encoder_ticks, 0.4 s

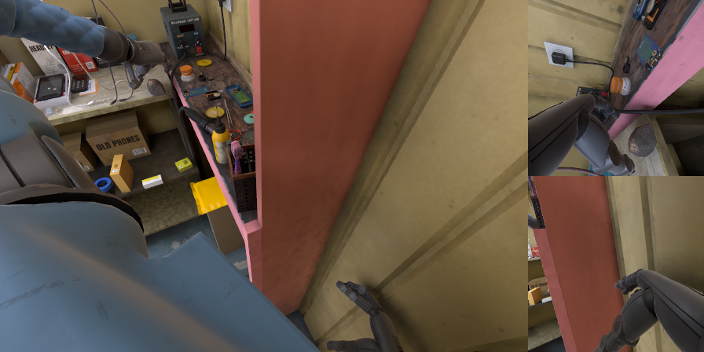R joints 1 31 -48 106 78 -15 -13, 301 18 792, -13 79 -60, 88 37 31, 96, tips 17 -13 122, 29 106 123, 6 107 125, -18 107 121. L joints -1 110 -38 76 21 -4 58, 414 820 1016, 11 63 -77, -99 3 -11, 48, tips 17 -2 124, 27 -90 125, 6 -44 75, -13 -40 66. Torso joints 386. Camera 105 55 1386, 48 45 -76, 68 -73 0
2055,2404,1499,3257,2938,1882,1900,96,17,-13,122,29,106,123,6,107,125,-18,107,121,2034,3295,1612,2917,2284,2002,2710,48,17,-2,124,27,-90,125,6,-44,75,-13,-40,66,386

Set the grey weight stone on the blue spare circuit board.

2055,2404,1499,3257,2939,1882,1900,96,17,-13,122,29,106,124,6,107,125,-18,107,121,1954,3248,1688,2847,2278,2025,2693,31,17,-17,124,26,-77,126,6,-44,71,-13,-40,63,386
